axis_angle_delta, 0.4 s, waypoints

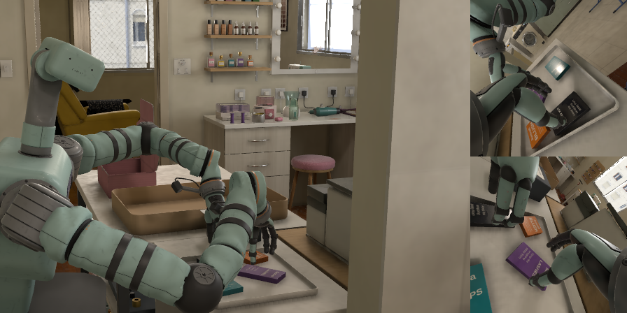R 544 -9 57, 0 0 -100, 64 77 0, 64, tips 13 1 105, 18 78 105, 4 78 105. L 457 82 58, 0 0 -100, -27 96 0, 53, tips 13 -7 105, 18 -72 105, 4 -72 105. Base. Camera 210 -1362 567, 19 96 -20, 98 -20 1

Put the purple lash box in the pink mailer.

right position: 0.0 -0.1 -3.9; gripper: 6.4; thumb: 0.0 -0.1 0.0; index: 0.0 0.0 -0.1; middle: 0.0 0.0 0.0
left position: 0.0 0.4 -3.3; rotation: -0.35 -0.60 0.72 0.7; thumb: 0.0 0.0 0.0; index: 0.0 0.0 0.0; middle: 0.0 0.0 0.0
base: 0.0 0.0 0.0
